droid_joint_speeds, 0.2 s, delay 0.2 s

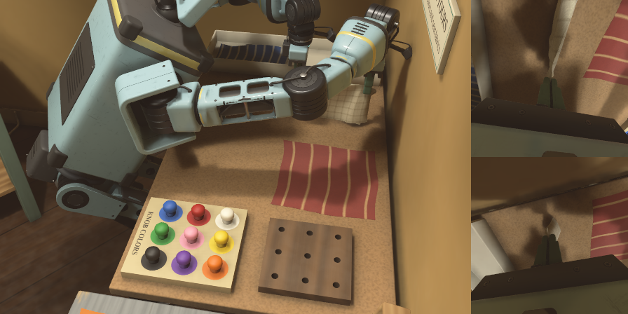R joints 136 25 -86 61 94 -101 63, 655 -210 917, 0 1 -100, -44 -90 -1, 2. L joints 140 -8 -84 71 102 -97 53, 481 -121 925, 0 -1 -100, -46 -89 1, 2. Torso joints 267. Base. Camera -13 -1232 1730, 20 71 -67, 96 -28 -1

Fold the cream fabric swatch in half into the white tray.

[0.00, 0.00, 0.00, 0.01, 0.00, 0.00, 0.00, 0.96, 0.00, 0.00, 0.00, 0.00, 0.00, 0.00, 0.00, 1.00, 0.000, 0.000, 0.000, 0.00]
